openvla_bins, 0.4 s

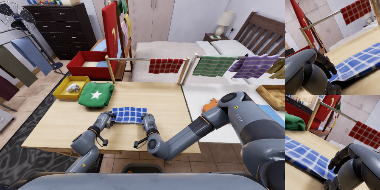R 8 173 630, -21 25 95, 1 -97 26, 24, tips 17 27 123, 25 67 124, 6 67 124, -14 67 121. L -193 164 635, 26 26 93, -6 97 -25, 25, tips 17 -26 123, 25 -68 124, 6 -68 125, -14 -68 121. Base. Head 0 50. Camera 1400, 0 -64 -77

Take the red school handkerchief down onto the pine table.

128 122 119 122 129 129 92 128 126 128 128 130 128 128 131 128 128 131 128 128 121 119 123 126 126 94 128 130 128 128 125 128 128 125 128 128 126 128 128 128 128 128 128
